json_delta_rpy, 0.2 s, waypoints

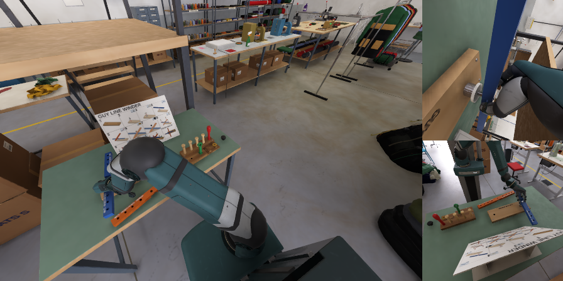R 559 470 80, 83 4 -56, -5 100 0, 18, tips 15 23 124, 15 67 126, 6 45 63. Base. Head -25 47. Camera 12 139 753, 62 -30 -73, -43 -90 0

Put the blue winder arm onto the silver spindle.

{"arm": {"position": {"x": 0.0, "y": 0.2, "z": -5.2}, "grip": 0.03, "thumb": {"thumb_x": 0.2, "thumb_y": 9.9, "thumb_z": -1.9}, "index": {"index_x": 1.7, "index_y": -9.7, "index_z": -3.0}, "middle": {"middle_x": 0.0, "middle_y": 0.1, "middle_z": 0.1}}, "head": {"pan": 0.1, "tilt": 0.0}}
